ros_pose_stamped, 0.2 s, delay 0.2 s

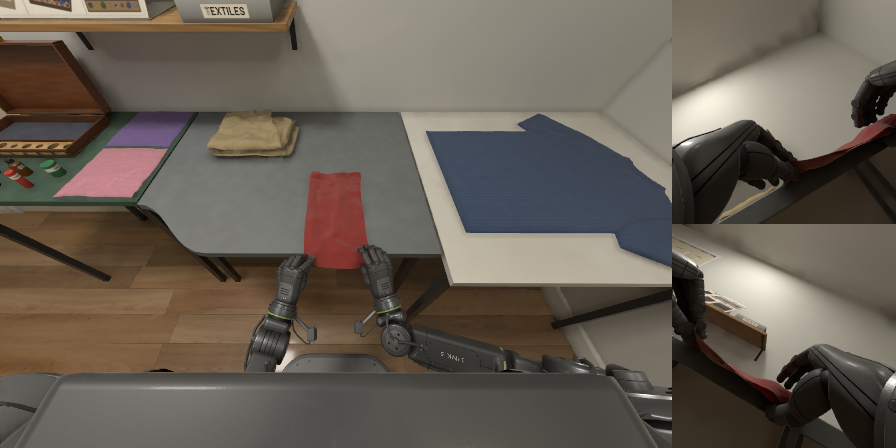R 396 -66 2, 87 35 -35, 37 0 93, 28, tips 13 18 105, 18 59 105, 3 59 105, -11 58 102, -23 60 92. L 380 68 11, 87 -34 -35, -37 1 -93, 0, tips 14 -33 106, 21 -43 106, 1 -41 107, -11 -39 102, -24 -40 91. Base. Head 0 54. Camera 123 -1 528, 58 0 -81, 0 -100 0
right_pose: {position: {x: 0.3958, y: -0.0664, z: 0.0023}, orientation: {x: 0.504, y: 0.647, z: 0.493, w: 0.290}}
right_gripper: {position: 0.0284}
right_thumb: {thumb_x: 0.0127, thumb_y: 0.0183, thumb_z: 0.1047}
right_index: {index_x: 0.0178, index_y: 0.0593, index_z: 0.1054}
right_middle: {middle_x: 0.0031, middle_y: 0.0594, middle_z: 0.1053}
right_ring: {ring_x: -0.0107, ring_y: 0.0584, ring_z: 0.1024}
right_little: {little_x: -0.0234, little_y: 0.0604, little_z: 0.0921}
left_pose: {position: {x: 0.3798, y: 0.0680, z: 0.0110}, orientation: {x: -0.506, y: 0.647, z: -0.490, w: 0.292}}
left_gripper: {position: 0.0000}
left_thumb: {thumb_x: 0.0141, thumb_y: -0.0333, thumb_z: 0.1061}
left_index: {index_x: 0.0211, index_y: -0.0431, index_z: 0.1058}
left_middle: {middle_x: 0.0013, middle_y: -0.0410, middle_z: 0.1070}
left_ring: {ring_x: -0.0108, ring_y: -0.0386, ring_z: 0.1024}
left_little: {little_x: -0.0235, little_y: -0.0397, little_z: 0.0913}
base: {forward: 0.0000, left: 0.0000, turn_left: 0.000}
head: {pan: 0.002, tilt: 0.950}

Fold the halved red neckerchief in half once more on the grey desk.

right_pose: {position: {x: 0.3930, y: -0.0668, z: 0.0103}, orientation: {x: 0.503, y: 0.645, z: 0.495, w: 0.293}}
right_gripper: {position: 0.0253}
right_thumb: {thumb_x: 0.0127, thumb_y: 0.0203, thumb_z: 0.1047}
right_index: {index_x: 0.0178, index_y: 0.0583, index_z: 0.1054}
right_middle: {middle_x: 0.0031, middle_y: 0.0584, middle_z: 0.1053}
right_ring: {ring_x: -0.0107, ring_y: 0.0591, ring_z: 0.1024}
right_little: {little_x: -0.0235, little_y: 0.0608, little_z: 0.0921}
left_pose: {position: {x: 0.3797, y: 0.0682, z: 0.0110}, orientation: {x: -0.506, y: 0.646, z: -0.491, w: 0.292}}
left_thumb: {thumb_x: 0.0149, thumb_y: -0.0590, thumb_z: 0.0963}
left_index: {index_x: 0.0168, index_y: -0.0307, index_z: 0.1010}
left_middle: {middle_x: 0.0038, middle_y: -0.0323, middle_z: 0.1023}
left_ring: {ring_x: -0.0108, ring_y: -0.0393, ring_z: 0.1023}
left_little: {little_x: -0.0235, little_y: -0.0396, little_z: 0.0912}
base: {forward: 0.0002, left: 0.0000, turn_left: 0.000}
